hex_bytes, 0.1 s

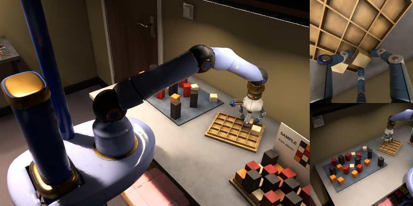R 424 774 965, 6 99 11, 48 -12 87, 53, tips 0 -34 146, 31 16 146, -31 17 146. Base. Camera 817, -1 57 82, 100 2 0

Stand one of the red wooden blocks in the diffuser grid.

8238217628008008009C2800800800800800800800800800800800800
